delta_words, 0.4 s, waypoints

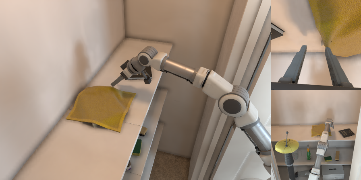R -97 589 778, -57 74 35, -52 0 -85, 44. Camera 648, -1 64 77, 100 2 0

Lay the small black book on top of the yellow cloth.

R right 60 up 13 away 66 cw 3 open 20
